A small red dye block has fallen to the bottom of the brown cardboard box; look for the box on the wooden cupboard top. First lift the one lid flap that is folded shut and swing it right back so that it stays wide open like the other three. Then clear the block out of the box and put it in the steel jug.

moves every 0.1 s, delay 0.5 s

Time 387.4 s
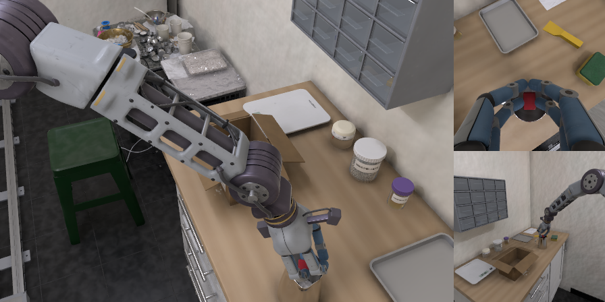C544 R539674356547588493485500401008t518487644i518510643m482517646r482483646e429571373

Ri500499500
R500497500i500499500
R499491500
R497481501t500497500i500503500m500503500r500497500
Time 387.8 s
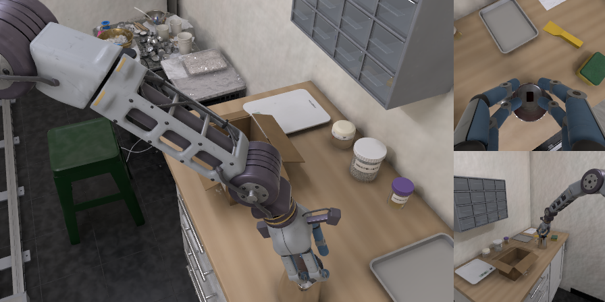C544 R539674356547588493485500401029t518477646i518523647m482522647r482478647e429571373

R493471501t500493500i500507500m500507500r500493500
R487464502t500490500i500510500m500510500r500490500
R482458502t500489500i500512500m500511500r500488500
R480457503t500490500i500511500m500510500r500489500
R481461503m500507500
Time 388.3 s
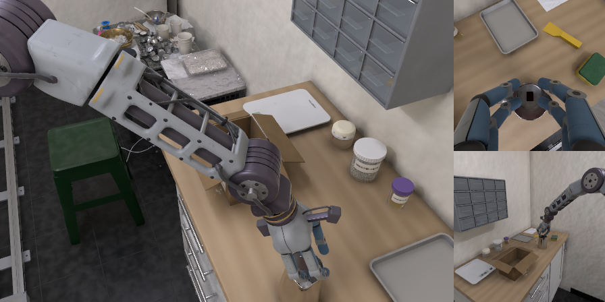C544 R539670356547588493485500401028t518478646i518522647m482523647r482478647e428568373

R485469503r500496500
R490478502
R494487501
R497495500
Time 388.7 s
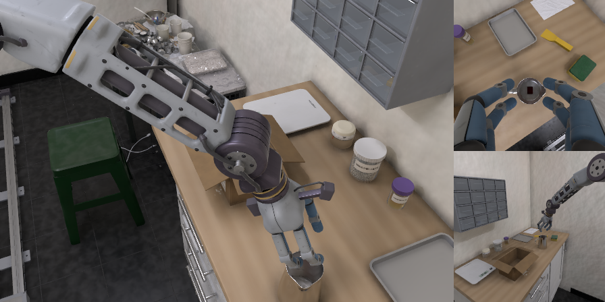C544 R532654357547588493485500401052t518465646i518534647m482534647r482466647e421554374

hold
hold
hold
hold
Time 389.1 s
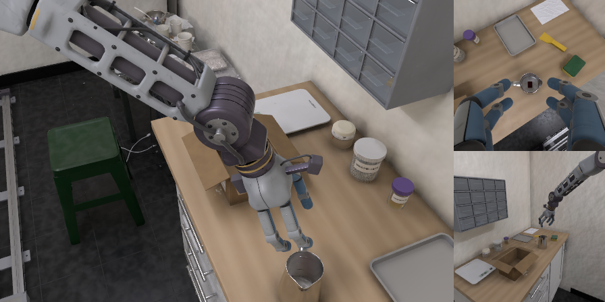C544 R528645358547588493485500401059t518462646i518538647m482538647r482462647e415545375

hold
hold
hold
hold
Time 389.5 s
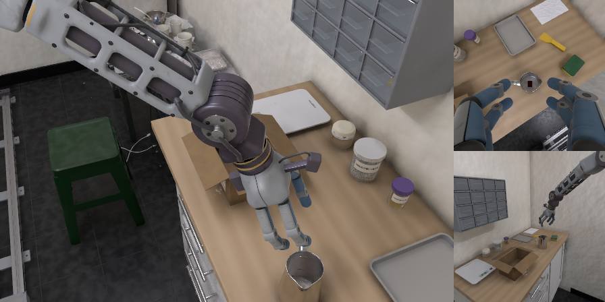C544 R527644358547588493485500401060t518462646i518538647m482538647r482462647e415545375

hold
hold
hold
hold
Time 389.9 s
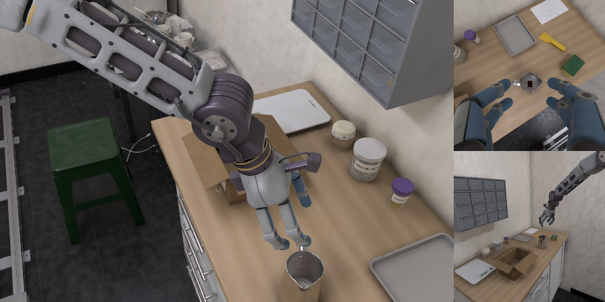C544 R527644358547588493485500401060t518462646i518538647m482538647r482462647e415545375

done
